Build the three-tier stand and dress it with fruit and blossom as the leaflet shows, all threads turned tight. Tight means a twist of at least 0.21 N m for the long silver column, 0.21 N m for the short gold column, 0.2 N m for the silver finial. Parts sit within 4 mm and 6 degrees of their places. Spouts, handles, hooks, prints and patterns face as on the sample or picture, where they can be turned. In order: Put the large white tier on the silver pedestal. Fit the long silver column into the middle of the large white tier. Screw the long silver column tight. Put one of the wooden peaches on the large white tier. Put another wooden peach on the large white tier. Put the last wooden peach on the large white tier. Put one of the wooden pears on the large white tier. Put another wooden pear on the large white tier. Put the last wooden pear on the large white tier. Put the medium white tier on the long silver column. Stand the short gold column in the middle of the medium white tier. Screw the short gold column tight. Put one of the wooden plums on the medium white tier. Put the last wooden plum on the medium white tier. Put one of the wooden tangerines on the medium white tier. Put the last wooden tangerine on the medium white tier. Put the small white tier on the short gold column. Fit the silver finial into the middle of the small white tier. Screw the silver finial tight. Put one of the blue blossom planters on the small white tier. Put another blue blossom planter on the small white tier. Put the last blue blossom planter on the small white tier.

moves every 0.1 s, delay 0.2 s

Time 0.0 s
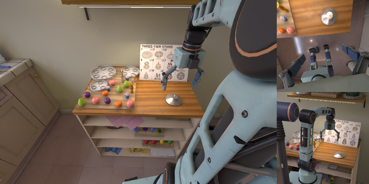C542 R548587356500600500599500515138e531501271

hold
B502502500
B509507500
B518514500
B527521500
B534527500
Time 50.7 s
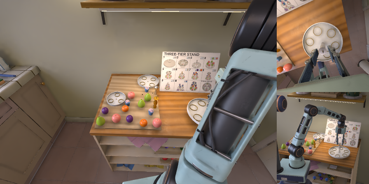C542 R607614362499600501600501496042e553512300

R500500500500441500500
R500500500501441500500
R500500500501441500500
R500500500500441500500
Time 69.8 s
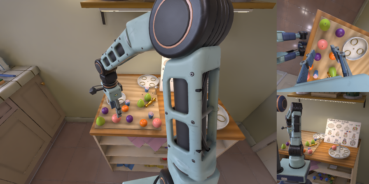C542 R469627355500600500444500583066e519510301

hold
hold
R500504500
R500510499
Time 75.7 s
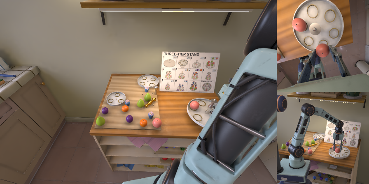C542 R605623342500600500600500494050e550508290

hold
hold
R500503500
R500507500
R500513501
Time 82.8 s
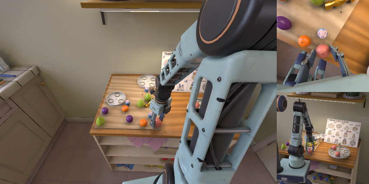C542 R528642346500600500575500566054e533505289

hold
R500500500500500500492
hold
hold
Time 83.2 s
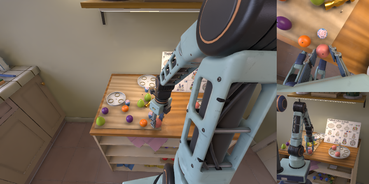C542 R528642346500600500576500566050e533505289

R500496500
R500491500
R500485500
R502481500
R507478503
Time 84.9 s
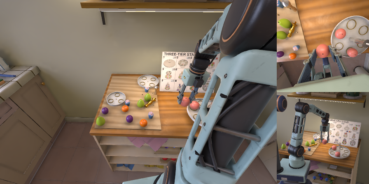C542 R567612363499600500600501505049e539505288

R548485517500531500500
R549488516501531500500e521514521
R550493514501530499500e523516521
R550501510500530499500e522517522
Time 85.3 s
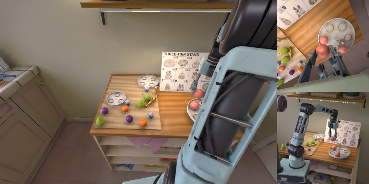C542 R588605370499600500591501459049e546510298

R549511506500529499500
R545523500500524499500
R539531493501518499500
R529534491501511499500
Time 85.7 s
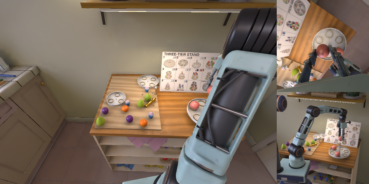C542 R609605375499600500564500423049e556518307

R519533491
R510526495500501500500
R504516498
R500507499
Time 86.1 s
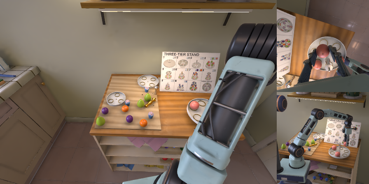C542 R622619372500600500549501413049e563524312

hold
hold
hold
R500503501
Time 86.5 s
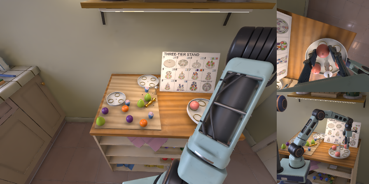C542 R623624371499600500549501413049e565525313

R500507502
R500514502
R500518501
R500519501
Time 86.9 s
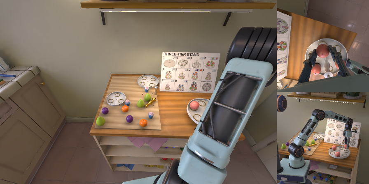C542 R624625371500600500549501413049e565526313

R500516501
R499511500
R499506500
hold
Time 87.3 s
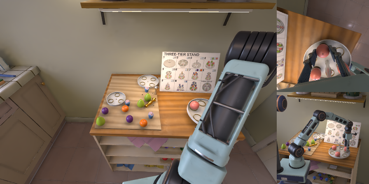C542 R624633372499600500549501413049e566528315

R500501500
R500501500500500500500
hold
R500501500500500500512
hold
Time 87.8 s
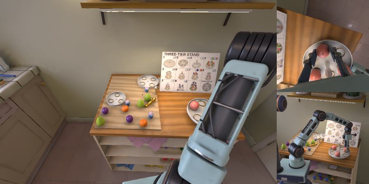C542 R623634372500600501549501413049e566528315

hold
hold
hold
hold
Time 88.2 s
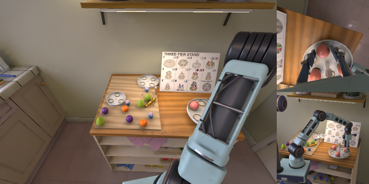C542 R623634372500600501549501413061e566528315

R500496500
R500491500
R500485500
R500479499
R496471497
R491466493
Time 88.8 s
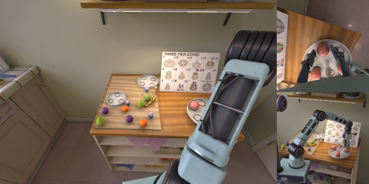C542 R623631372500600501549501413062e566527315

R482461488500499500500
R473461484500498500500
R464466482499496500500
R457472482499493500500
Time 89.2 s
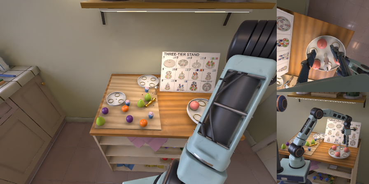C542 R619616369500600501549501413061e560520308

R453481484499491500500
R450487486500489501500
R448493488499488501500
R446496490499486501500
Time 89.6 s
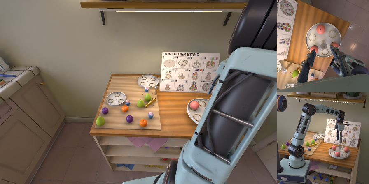C542 R602604362501600501557500418061e548509295

R445499492499486500500
R447501493499486501500
R446502494500486501500
R446503495500486501503
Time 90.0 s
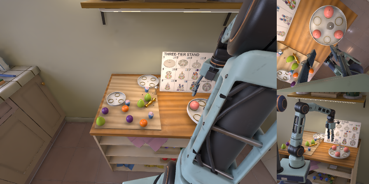C542 R582602357501600501570500429061e539504283

R445504495499486501500
R446506496499486501500
R447506497500486501500
R446506497500486501500
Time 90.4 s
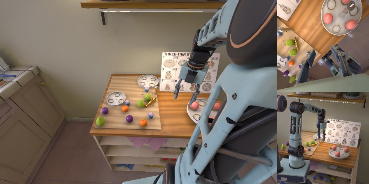C542 R555603355501600501585500447064e533502275

R446506497500487500500
R446507497500487500500
R447508498500486501500
R447508498500486501500
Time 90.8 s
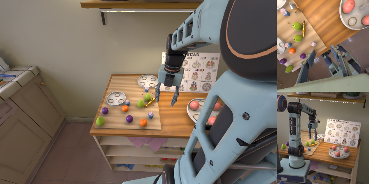C542 R535606353500600501593500464064e530502272

R447508498500486501500
R447508498500486501500
R446509498500486501500
R446509498500486501500
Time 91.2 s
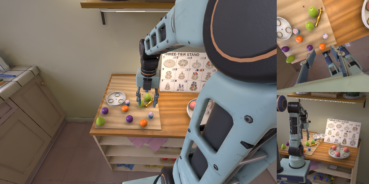C542 R511609352501600501599499484064e527502275

R447509497500487501500
R446510498500487501500
R447510498500489501500
R447510498500491501500
